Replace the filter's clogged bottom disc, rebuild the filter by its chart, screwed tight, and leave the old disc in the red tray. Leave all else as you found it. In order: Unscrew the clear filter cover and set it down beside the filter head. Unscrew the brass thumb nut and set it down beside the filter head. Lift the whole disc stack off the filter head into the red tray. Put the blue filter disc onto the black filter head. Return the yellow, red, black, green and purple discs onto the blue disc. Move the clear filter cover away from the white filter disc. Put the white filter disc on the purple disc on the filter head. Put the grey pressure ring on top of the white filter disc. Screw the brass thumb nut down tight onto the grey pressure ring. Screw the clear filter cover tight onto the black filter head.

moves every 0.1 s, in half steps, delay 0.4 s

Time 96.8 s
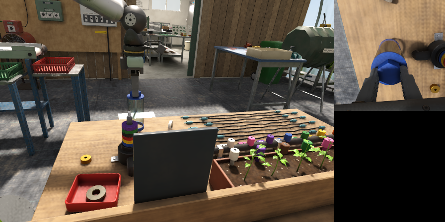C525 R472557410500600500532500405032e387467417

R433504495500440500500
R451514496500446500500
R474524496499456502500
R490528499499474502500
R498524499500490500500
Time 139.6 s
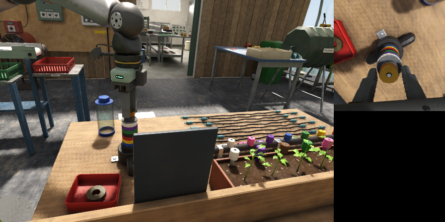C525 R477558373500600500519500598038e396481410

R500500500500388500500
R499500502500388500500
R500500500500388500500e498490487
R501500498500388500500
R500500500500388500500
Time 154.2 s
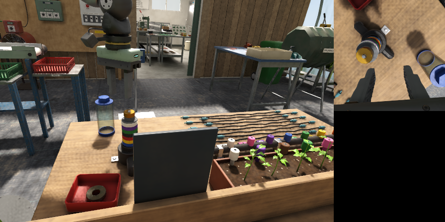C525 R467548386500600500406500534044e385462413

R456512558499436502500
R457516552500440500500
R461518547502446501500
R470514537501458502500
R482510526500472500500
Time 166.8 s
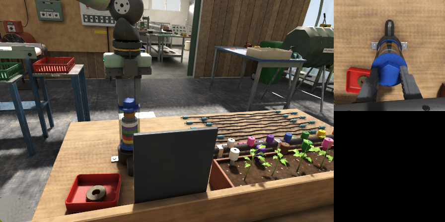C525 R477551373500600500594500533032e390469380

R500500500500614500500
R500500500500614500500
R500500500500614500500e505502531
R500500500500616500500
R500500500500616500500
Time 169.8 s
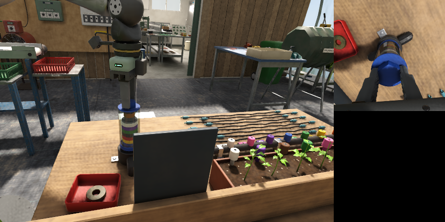C525 R477552373500600500519500598040e395478409

R498500499500436500500
R500500500500400500500
R500500500500388500500
R500500500500386500500
R500500500502384501500
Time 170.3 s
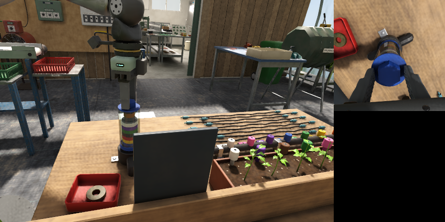C525 R477552373500600500507500600046e395478409

R500500500502384501500
R500498500500386500500
R500500500500384500500e498492487
R500500500500384500500
R500500500500386500500
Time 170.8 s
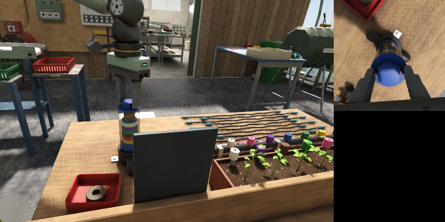C525 R477552373500600500411500545046e394473403

R500500500500386500500
R500502500499384502500
R500500500499384502500
R500498500502386501500
R500498500502386501500
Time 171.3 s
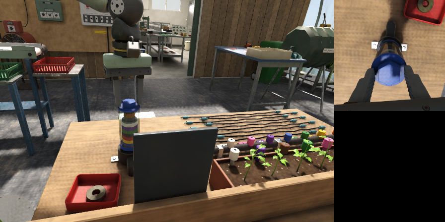C525 R477551373500600500419500442046e392470398

R500500500500384500500
R500500500500386500500
R500500500500386500500
R500500500500384500500
R500500500500384500500
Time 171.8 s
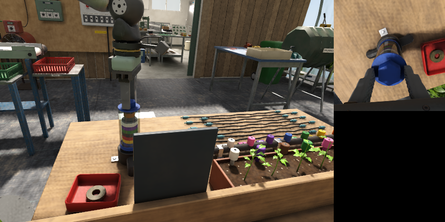C525 R477551373500600500515500401046e391469391

R500500500500386500500
R500500500500386500500
R500500500500384500500
R500502500500404500500
R500500500500448500500
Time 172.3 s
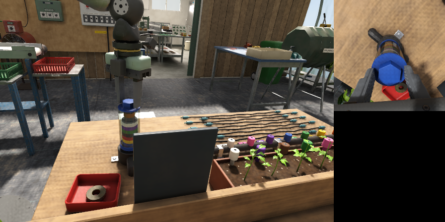C525 R477551373500600500594500467046e390468384

R500500500
hold
hold
R500500500500500500460
R500500500500500500460
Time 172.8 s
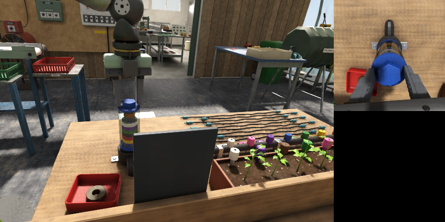C525 R477551373500600500594500533046e390469380

R500500500500500500463
hold
R500500500500518500500
R500502500500562500500
R500502500500600500500
R500502500500614500500
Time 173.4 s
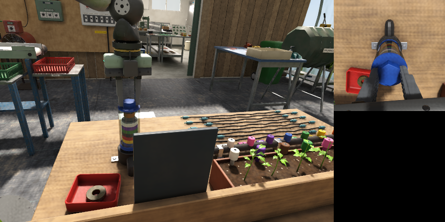C525 R477551373500600500594500533032e390469380

R500502500500616500500e505502533
R500502500500614500500
R500502500500614500500
R500502500500616500500
R500502500500616500500
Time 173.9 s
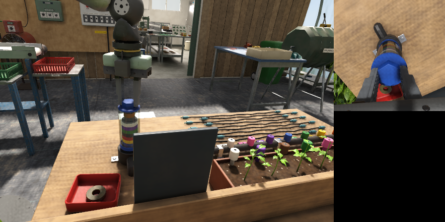C525 R477552373500600500592500460032e391469386

R500502500498614499500
R500502500498614499500
R500502500498616499500
R500502500498616499500
R500502500498614499500
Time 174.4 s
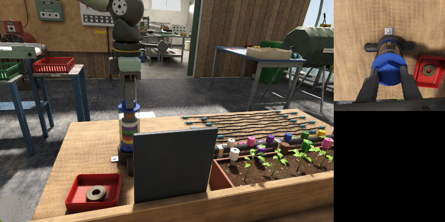C525 R477552373500600500507500400032e392469392

R500502500498616499500
R500502500498616499500
R500502500498614501500
R500502500499614502500
R500502500499616502500
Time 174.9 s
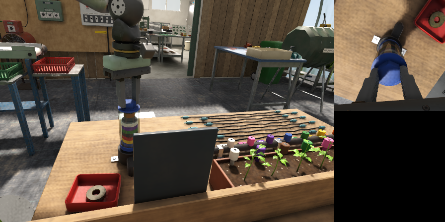C525 R477552373500600501421500439032e392471397

R500502500498616501500
R500502500498616501500
R500502500499614502500
R500502500500614500500e507518525
R500502500500614500500
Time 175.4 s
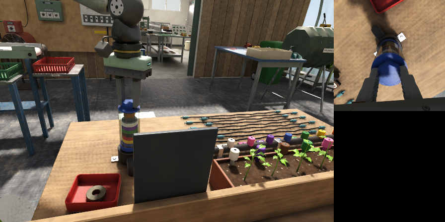C525 R477552373500600501415500552032e394474404

R500502500499598502500
R500500500499552502500
R500500500499516502500
hold
hold
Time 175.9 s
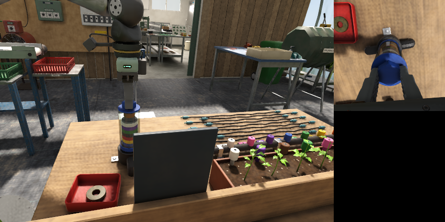C525 R477552373500600500504500600032e395478409

R500500500499500502514
hold
hold
hold
R498500499500480500500
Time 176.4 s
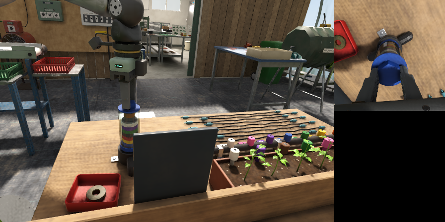C525 R477552373500600500519500598032e395478409

R500500500500436500500
R500500500500400500500
R500500500500388500500
R500500500500386500500
R500500500502384501500
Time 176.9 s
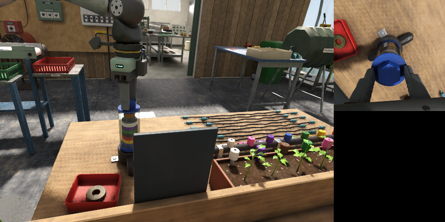C525 R477552373500600500507500600046e395477408

R500502500502384501500
R500500500500386500500
R500498500500386500500
R500500500500384500500e496494484
R501500498500384500500
